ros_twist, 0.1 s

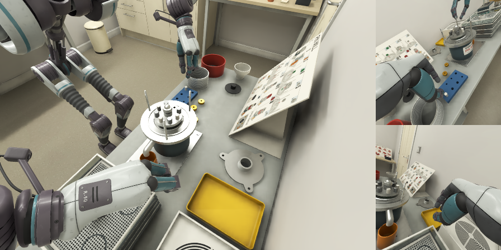R 857 -357 180, 15 46 -87, 69 58 43, 15, tips 21 40 153, 30 76 154, 6 75 154. L 651 110 111, 1 -17 -99, -87 49 -9, 10, tips 21 -36 153, 24 -80 154, 8 -54 93. Base. Camera 978 -442 540, -31 55 -77, 86 50 1

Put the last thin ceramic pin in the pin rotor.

right_twist: {linear: {x: 0.000, y: 0.000, z: 0.000}, angular: {x: 0.00, y: 0.00, z: 0.00}}
right_gripper: {position: 0.015}
right_thumb: {thumb_x: 0.000, thumb_y: 0.000, thumb_z: 0.000}
right_index: {index_x: 0.000, index_y: 0.000, index_z: 0.000}
right_middle: {middle_x: 0.000, middle_y: 0.000, middle_z: 0.000}
left_twist: {linear: {x: 0.000, y: -0.001, z: -0.092}, angular: {x: 0.00, y: 0.00, z: 0.00}}
left_gripper: {position: 0.011}
left_thumb: {thumb_x: 0.000, thumb_y: 0.000, thumb_z: 0.000}
left_index: {index_x: 0.000, index_y: 0.000, index_z: 0.000}
left_middle: {middle_x: 0.000, middle_y: 0.000, middle_z: 0.000}
cmd_vel: {linear: {x: 0.000, y: 0.000}, angular: {z: 0.00}}
